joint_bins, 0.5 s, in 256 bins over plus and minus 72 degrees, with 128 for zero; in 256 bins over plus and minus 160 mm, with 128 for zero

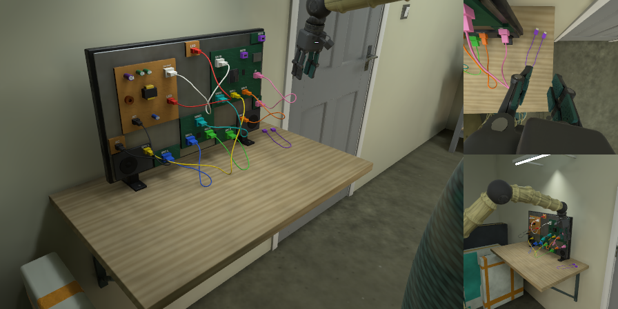R joints 144 30 23 78 -44 -65 26, 879 -395 282, 20 -4 -98, -19 -98 0, 41. Torso joints 550. Camera 14 575 589, 71 -54 -45, -60 -80 1

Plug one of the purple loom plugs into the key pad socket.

107 127 129 119 130 132 130 94 129
